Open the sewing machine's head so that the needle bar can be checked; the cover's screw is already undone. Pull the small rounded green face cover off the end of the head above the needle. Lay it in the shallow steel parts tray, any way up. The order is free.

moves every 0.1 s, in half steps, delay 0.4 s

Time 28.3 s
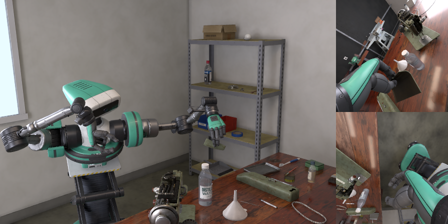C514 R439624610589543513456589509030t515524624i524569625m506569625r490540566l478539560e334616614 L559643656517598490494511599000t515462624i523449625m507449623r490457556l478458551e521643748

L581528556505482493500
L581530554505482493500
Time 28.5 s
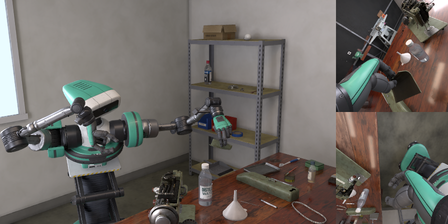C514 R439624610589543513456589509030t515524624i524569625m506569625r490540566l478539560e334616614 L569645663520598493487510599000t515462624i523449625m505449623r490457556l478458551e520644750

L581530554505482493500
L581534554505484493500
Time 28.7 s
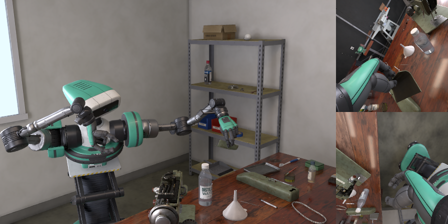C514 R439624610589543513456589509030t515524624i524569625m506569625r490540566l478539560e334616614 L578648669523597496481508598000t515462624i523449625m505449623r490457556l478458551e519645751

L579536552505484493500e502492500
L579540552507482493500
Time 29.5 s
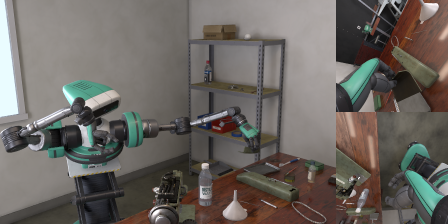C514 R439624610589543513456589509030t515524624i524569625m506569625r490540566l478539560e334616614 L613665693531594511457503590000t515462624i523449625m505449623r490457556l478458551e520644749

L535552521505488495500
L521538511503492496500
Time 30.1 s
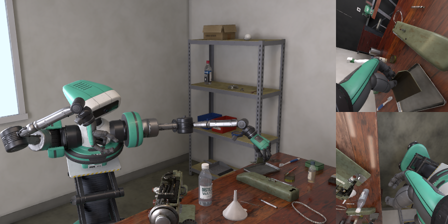C514 R439624610589543513456589509030t515524624i524569625m506569625r490540566l478539560e334616614 L628683704532592522444500583000t515462624i523449625m505449623r490457556l478458551e523641743

hold
L500498500
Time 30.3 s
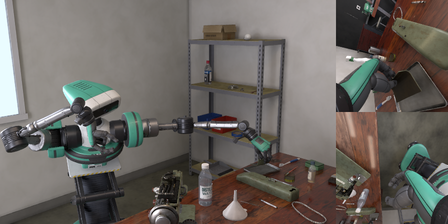C514 R439624610589543513456589509030t515524624i524569625m506569625r490540566l478539560e334616614 L629684704533592522443500582000t515462624i523449625m505449623r490457556l478458551e523641743

hold
L500502502502500500500
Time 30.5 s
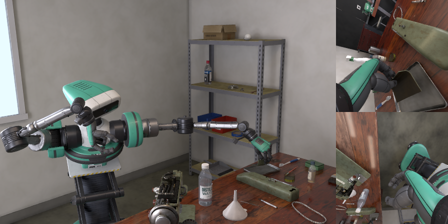C514 R439624610589543513456589509030t515524624i524569625m506569625r490540566l478539560e334616614 L629684704533592522443500582000t515462624i523449625m505449623r490457556l478458551e523641743

L497508506504500503500
L496518512506500503500t501482493
L495528518508500503500
L497532518508500503500
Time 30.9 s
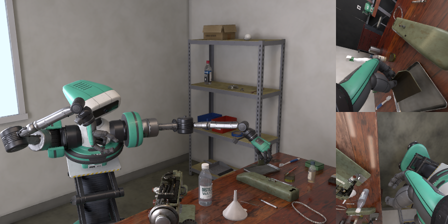C514 R439624610589543513456589509030t515524624i524569625m506569625r490540566l478539560e334616614 L629685704533592523443500582000t515462624i523449625m505449623r490457556l478458551e523641743

L498528514
L497520506502500502500
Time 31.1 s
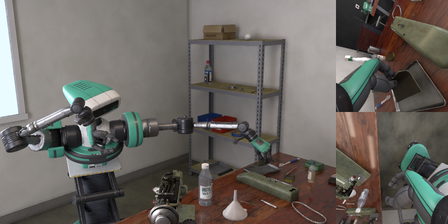C514 R439624610589543513456589509030t515524624i524569625m506569625r490540566l478539560e334616614 L629686705532592525443498582000t515462624i523449625m505449623r490457556l478458551e523641743

L497516504
L500508500
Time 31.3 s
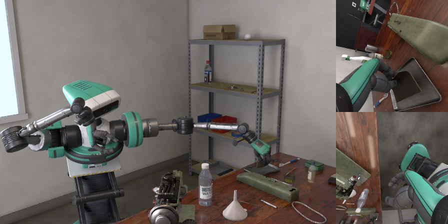C514 R439624610589543513456589509030t515524624i524569625m506569625r490540566l478539560e334616614 L628690708531591527443494582000t515462624i523449625m505449623r490457556l478458551e523642743

hold
hold
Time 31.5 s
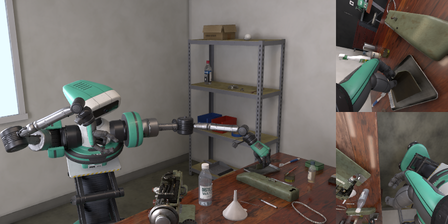C514 R439624610589543513456589509030t515524624i524569625m506569625r490540566l478539560e334616614 L628693708530591528443494582000t515462624i523449625m505449623r490457556l478458551e523642743

L498500500
hold
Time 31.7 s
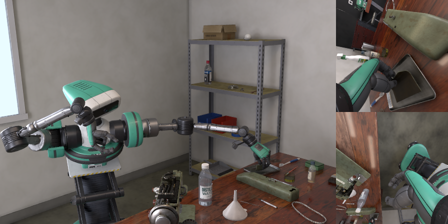C514 R439624610589543513456589509030t515524624i524569625m506569625r490540566l478539560e334616614 L628694708530591528443493582000t515462624i523449625m505449623r490457556l478458551e523642742

Lt500490496i499505498m500504498
Lt500499500i500501500m500501500
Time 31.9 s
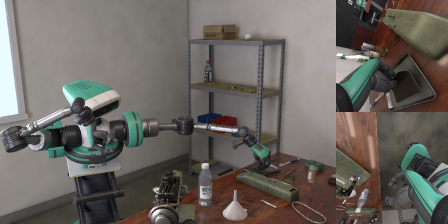C514 R439624610589543513456589509030t515524624i524569625m506569625r490540566l478539560e334616614 L628694708530591528443493582000t515462624i523449625m505449623r490457556l478458551e523642742

Lt500501500i500499500m500499500
Lt500501500i500498500m500498500
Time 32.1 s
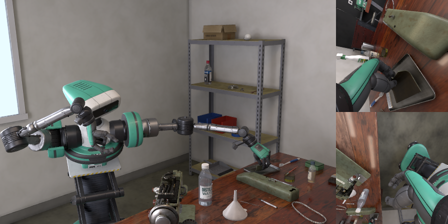C514 R439624610589543513456589509030t515524624i524569625m506569625r490540566l478539560e334616614 L628694708530591528443493582000t515462624i523449625m505449623r490457556l478458551e523642742

Lt500501500i500498500m500497500
Lt500502500i500497500m500497500
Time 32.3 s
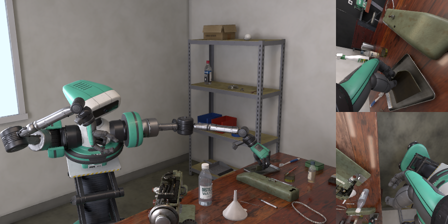C514 R439624610589543513456589509030t515524624i524569625m506569625r490540566l478539560e334616614 L628694708530591528443493582000t515463624i523449625m505449624r490457556l478458551e523642743

Lt500507500i500490500m500491501r500501502l500501501
Lt500508499i500487500m501489501r500502506l501502505
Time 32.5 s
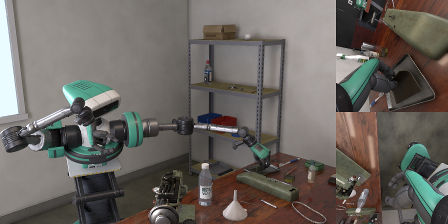C514 R439624610589543513456589509030t515524624i524569625m506569625r490540566l478539560e334616614 L628694708530591528443493582001t515464625i523447626m505448624r490457556l478458551e523642743

Lt500506500i500490500m501490501r500501504l500501503
Lt500503500r500503504l501502504
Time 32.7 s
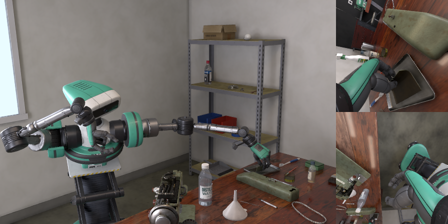C514 R439624610589543513456589509030t515524624i524569625m506569625r490540566l478539560e334616614 L628694708530591528443493582004t515465625i523446626m505446624r490457556l478458551e523642743

Lr500502504l501502503
Li501500500
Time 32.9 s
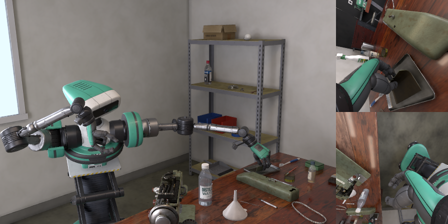C514 R439624610589543513456589509030t515524624i524569625m506569625r490540566l478539560e334616614 L628694708530591528443493582016t515470624i523438625m505439624r490458558l478459553e523642743

L500494500l500500502
L500488500r500500502
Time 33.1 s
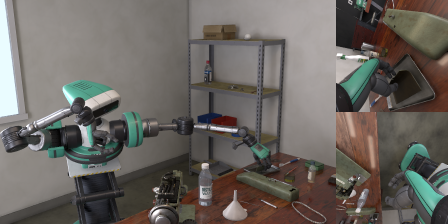C514 R439624610589543513456589509030t515524624i524569625m506569625r490540566l478539560e334616614 L628694708530591528443493582023t515472624i523434625m506435625r490459561l478460555e523642743

L498476500
L498464500r500499501l500499501
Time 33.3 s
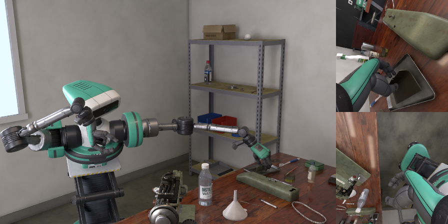C514 R439624610589543513456589509030t515524624i524569625m506569625r490540566l478539560e334616614 L628694708530591528443493582024t515473624i523434625m506434625r490461564l479462558e523642743

L496448497r500499501
L491434493
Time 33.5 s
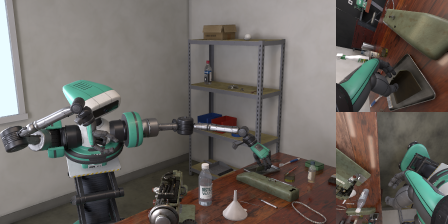C514 R439624610589543513456589509030t515524624i524569625m506569625r490540566l478539560e334616614 L628693708530591528443493582024t515473624i524434625m506434625r490460564l479462558e523642742

L487422490
L483414489
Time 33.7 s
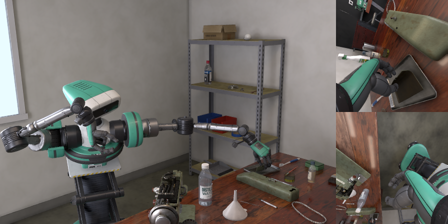C514 R439624610589543513456589509030t515524624i524569625m506569625r490540566l478539560e334616614 L628690708530591528443493582024t515473624i524434625m506434625r490460565l478461559e523642743

L484416487
L486428488
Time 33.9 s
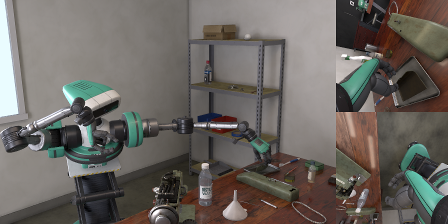C514 R439624610589543513456589509030t515524624i524569625m506569625r490540566l478539560e334616614 L627683707530591528443494582024t515473624i524434625m506434625r490460566l478461559e523642743

L491446491
L495466495
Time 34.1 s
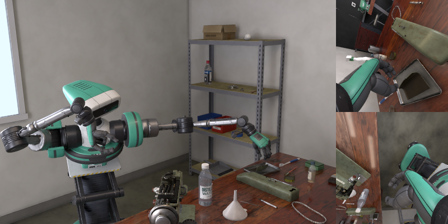C514 R439624610589543513456589509030t515524624i524569625m506569625r490540566l478539560e334616614 L625674706530591528443494582024t515473624i524434625m506434625r490460566l478461559e523641743

L496482497
L498492500
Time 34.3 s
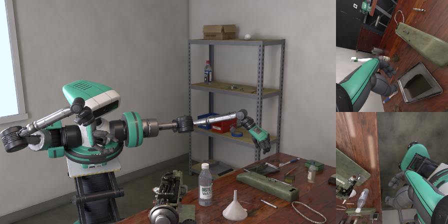C514 R439624610589543513456589509030t515524624i524569625m506569625r490540566l478539560e334616614 L624665705530591528443494582024t515473624i524434625m506434625r490460566l478461560e523640742

hold
hold
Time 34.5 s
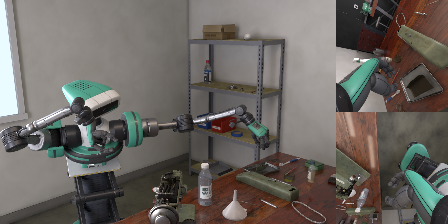C514 R439624610589543513456589509030t515524624i524569625m506569625r490540566l478539560e334616614 L623661704530591528443494582024t515473624i524434625m506434625r490460566l478461560e523639742

hold
hold
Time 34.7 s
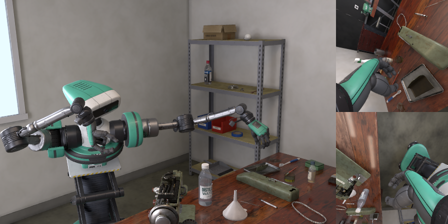C514 R439624610589543513456589509030t515524624i524569625m506569625r490540566l478539560e334616614 L623661704530591528443493582024t515473624i524434625m506434625r490460566l478461560e523638741

hold
hold
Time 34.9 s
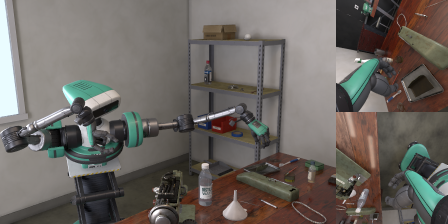C514 R439624610589543513456589509030t515524624i524569625m506569625r490540566l478539560e334616614 L623661704530591528443493582024t515473624i524434625m506434625r490460566l478461560e523638741

hold
hold
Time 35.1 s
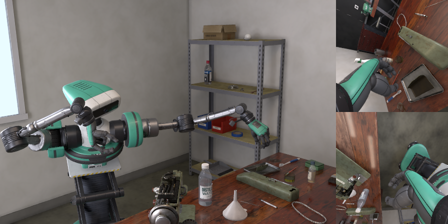C514 R439624610589543513456589509030t515524624i524569625m506569625r490540566l478539560e334616614 L623661704530591528443493582024t515473624i524434625m506434625r490460566l478461560e523638741

hold
hold
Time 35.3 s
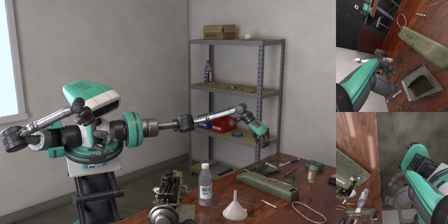C514 R439624610589543513456589509030t515524624i524569625m506569625r490540566l478539560e334616614 L623661704530591528443493582024t515473624i524434625m506434625r490460566l478461560e523638741

hold
hold
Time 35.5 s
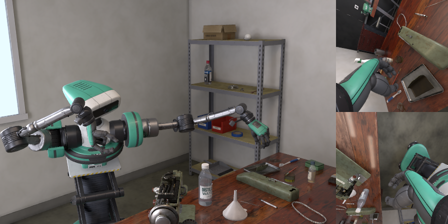C514 R439624610589543513456589509030t515524624i524569625m506569625r490540566l478539560e334616614 L623661704530591528443493582024t515473624i524434625m506434625r490460566l478461560e523638741

done
